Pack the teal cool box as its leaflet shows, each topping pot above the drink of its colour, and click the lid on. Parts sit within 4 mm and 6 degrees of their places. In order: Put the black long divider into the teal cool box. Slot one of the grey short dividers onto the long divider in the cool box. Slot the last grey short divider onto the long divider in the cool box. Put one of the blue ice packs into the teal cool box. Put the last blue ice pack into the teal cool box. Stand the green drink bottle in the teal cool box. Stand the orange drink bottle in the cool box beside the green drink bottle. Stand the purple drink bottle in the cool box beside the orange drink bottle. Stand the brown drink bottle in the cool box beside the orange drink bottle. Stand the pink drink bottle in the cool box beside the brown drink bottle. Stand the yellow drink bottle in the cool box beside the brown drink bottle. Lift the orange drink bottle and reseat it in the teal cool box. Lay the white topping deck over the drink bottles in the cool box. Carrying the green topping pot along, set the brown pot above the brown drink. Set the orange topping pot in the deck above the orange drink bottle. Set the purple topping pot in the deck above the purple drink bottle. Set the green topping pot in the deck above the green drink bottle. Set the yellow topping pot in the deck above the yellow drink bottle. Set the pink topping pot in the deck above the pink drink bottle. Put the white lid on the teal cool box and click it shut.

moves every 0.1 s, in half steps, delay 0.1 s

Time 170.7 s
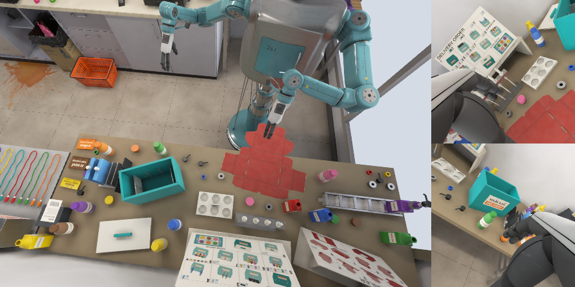C568 R441702451500600500465500406096t515488623i521606624m504606625e486692520 L560702354500600500534500594096t515512623i521394624m504394625e640665363

hold
Rt500506501i500494501m500494500 L513500497
Rt500511501i500489501m500488500 L535500493
Rt500511501i500488501m500488500 L563500487
Rt500512500i500488500m500488500 L583502482
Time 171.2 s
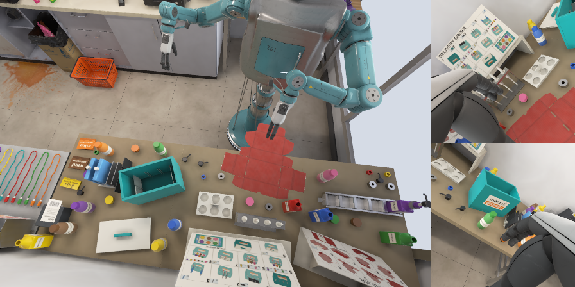C568 R441702451500600500465500406086t515496624i521596626m504598625e486692520 L565702353500600500534500594096t515512623i521394624m504394625e644665363

Rt500512500i500489500m500488500 L595502481
Rt500512500i500489500m500488500 L599500481e605484526
Rt500512500i500489500m500488500 L598500480e606478534
Rt500511500i500489500m500488500 L594500478
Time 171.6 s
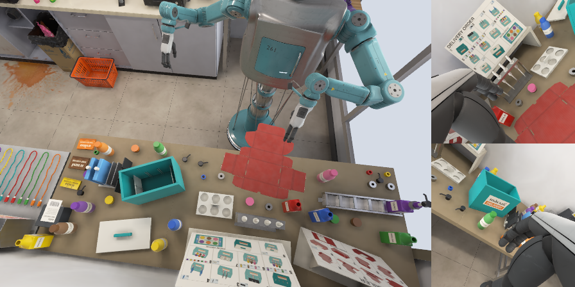C568 R441702451500600500465500406058t515510624i521582626m504583625e486692520 L585702349500600500534500594096t515512623i521394624m504394625e664664367

Rt500510500i500488500m500488500 L579500482
Rt500509500i500487500m500488500 L560502488
Rt500510500i500491500m500489500 L535500493
Rt500510500i500493500m500495500
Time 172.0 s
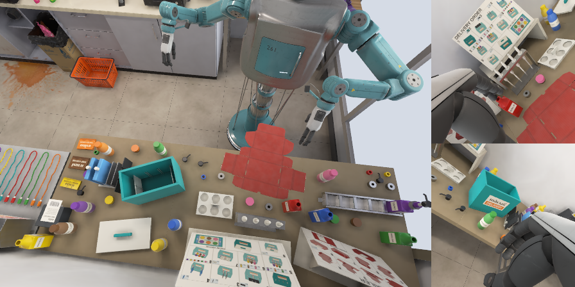C568 R441702451500600500465500406030t515522625i521567626m504568626e486692520 L600702346500600500534500594096t515512623i521394624m504394625e681660375

Rt500500499i500497499
Rt501508498i500492498m500495499
Rt500502500i500499500m500498500
Rt500505499i500497499m500498499
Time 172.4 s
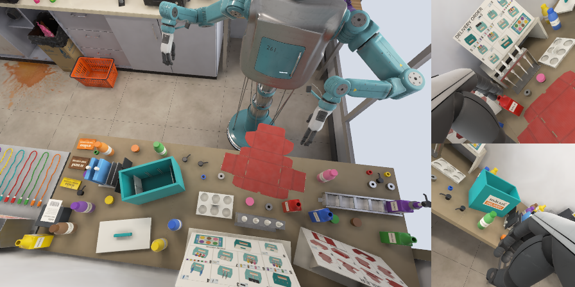C568 R441702451500600500465500406016t516530623i521560625m504562625e486692520 L600702346500600500534500594096t515512623i521394624m504394625e683659376

Rt501514496i499492497m500496498 B500499500
Rt500498500i500502500m500501500 B502496501
Rt500503500i500499500m500499500 B506490502
Rt499493502i501507502m500503501 B509483504
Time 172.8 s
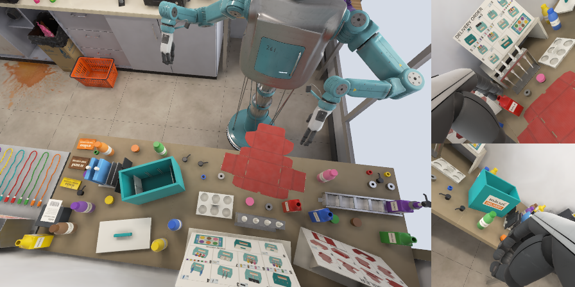C568 R440702451500600500466500406008t516536622i521558624m504560624e485692520 L600702346500600500534500594096t515512623i521394624m504394625e682659376

B512477505
B515471507
Rt500498501 B517466508
B520461509
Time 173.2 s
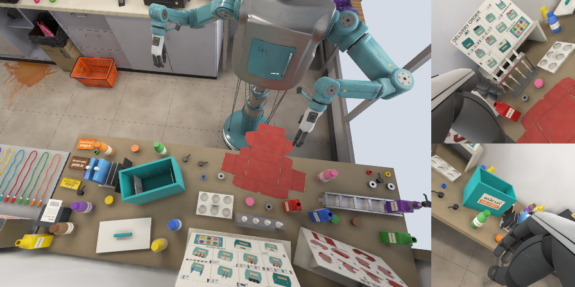C568 R430702448500600500467500406016t515532624i521562625m504562625e474692517 L591702345500600500533500594096t515512623i521394624m504394625e672659376

B523457509
B525453511
B527449512
B529445512
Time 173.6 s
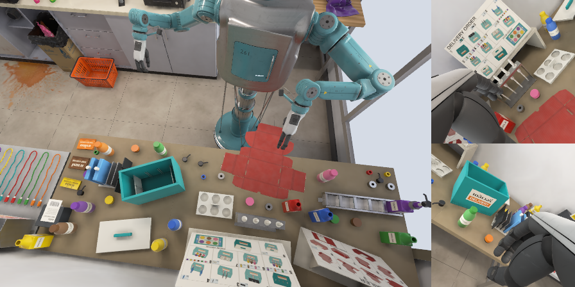C568 R407702439500600500470500405017t515531624i521563625m504562625e451692511 L571702341500600500530500596096t515512623i521394624m504394625e654659375

B530442513
B531440514
B533439514
B533438514
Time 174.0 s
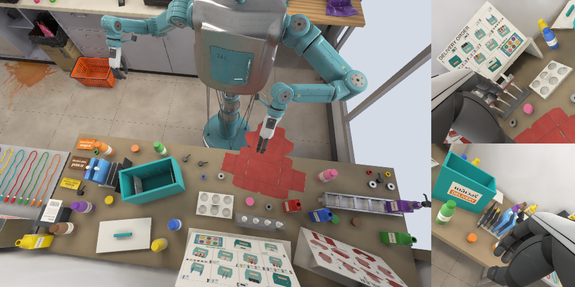C568 R379702428500600500474500403017t515531624i521563625m504562625e421692502 L547702337500600500526500597096t515512623i521394624m504394625e629659374

B533437514
B533437514
L500500500 B533438514
B533439514
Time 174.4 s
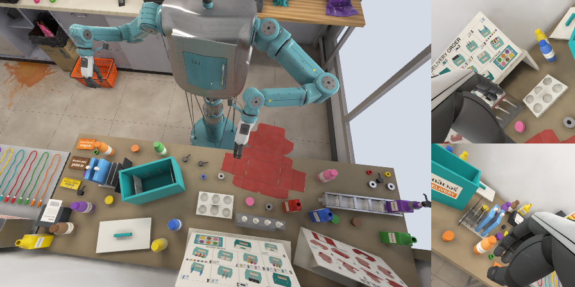C568 R349702414500600500478500402017t515531624i521563625m504562625e388692490 L521702331500600500521500598096t515512623i521394624m504394625e602659372

B532441514
B530443513
B528446512
B526450512
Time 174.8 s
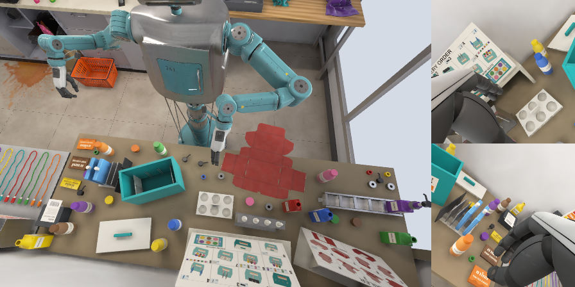C568 R322702400500600500482500402017t515531624i521563625m504562625e358692477 L498702324500600500517500598096t515512623i521394624m504394625e576659368

B524454511
B522458510
B520463508
B517468507
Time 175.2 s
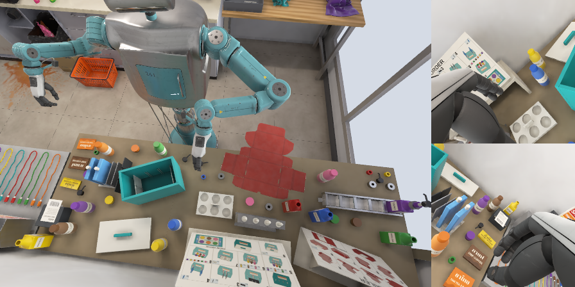C568 R302702388500600500486500401017t515531624i521563625m504562625e334692466 L480702318500600500514500599096t515512623i521394624m504394625e556659365

B514473506
B511479505
B507485503
B504491502
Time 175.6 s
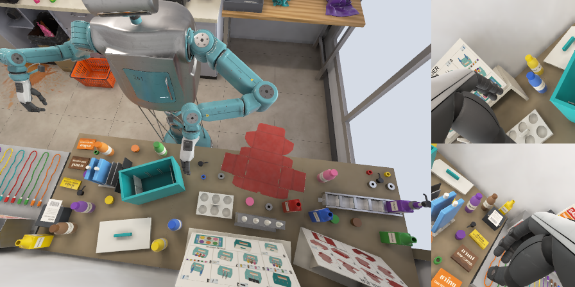C568 R291702382500600500487500401017t515531624i521563625m504562625e320692460 L470702315500600500512500599096t515512623i521394624m504394625e544659362

hold
hold
hold
R500504500 L500504500
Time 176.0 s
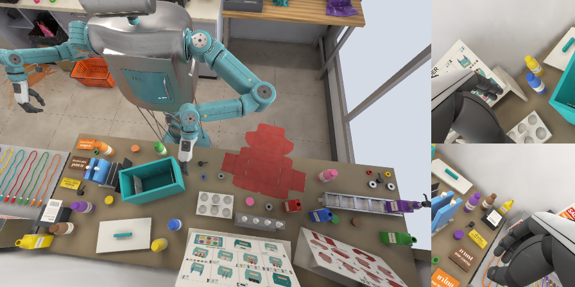C568 R290702381500600500487500401017t515531624i521563625m504562625e318692458 L469702314500600500512500599096t515512623i521394624m504394625e542659362

R498514499e500512500 L498514499e497528501
R498526499e499526497 L498526499e497552501
R500538500e499540497 L500538500e496564500
R501546498e504546497 L501548498e497568501
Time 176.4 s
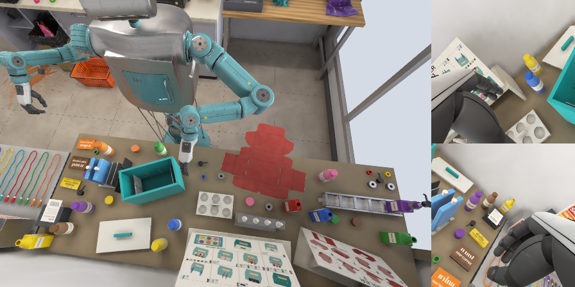C568 R290705381500600500487500401017t515531624i521563625m504562625e318694458 L469705315500600500512500599096t515512623i521394624m504394625e542665362

R500556500e507550499 L501558498e496572503
R500556500e507548499 L500556500e496568503
R500550500e504546500 L500548500e498562499
R500544500e501544498 L500542500e497558496
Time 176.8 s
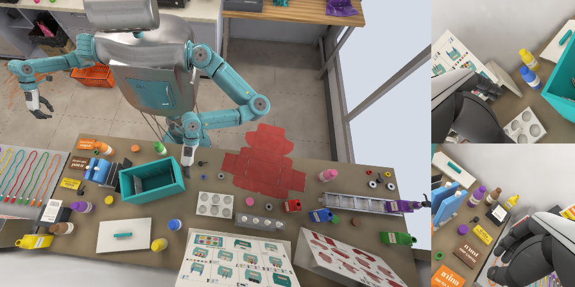C568 R290716381500600500487500401017t515531624i521563625m504562625e320705458 L469716314500600500512500599096t515512623i521394624m504394625e541679363

R500546500e502546496 L500546500e497560496
R500546500e502546496 L500548500e497560496
R500546500e502546496 L500548500e497560496
R500546500e504546497 L500546500e497560496
